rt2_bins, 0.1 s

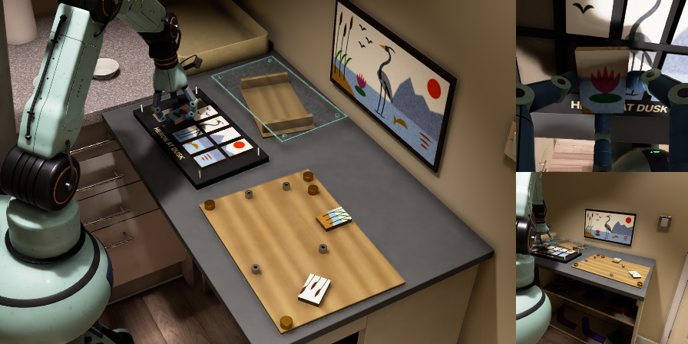R 347 332 70, 8 -6 -100, -22 -98 4, 48, tips 0 -33 146, 30 17 146, -25 15 146. Base. Camera -23 -1192 1171, 28 71 -64, 93 -37 0

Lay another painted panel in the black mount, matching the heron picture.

0 127 131 123 127 128 124 196 128 128 128 128 128 128 128 128 128 128 128 128
